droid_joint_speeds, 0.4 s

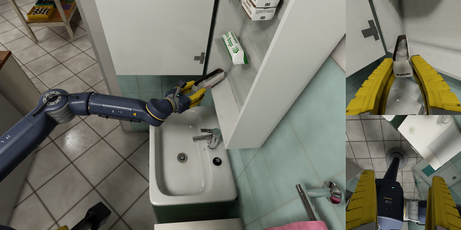R joints 127 28 -71 110 -98 140 -142, 351 -101 1421, 0 0 -100, 6 -100 0, 110. L joints 95 28 -98 73 32 -59 -78, 943 218 1245, 98 9 -18, 10 -100 0, 34. Camera 488 -190 1851, 37 48 -79, 79 -61 0

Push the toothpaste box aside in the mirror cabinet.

[0.00, 0.00, 0.00, 0.00, 0.00, 0.00, 0.00, 0.00, -0.09, -0.20, -0.01, -0.39, -0.11, 0.23, -0.05, 0.81]
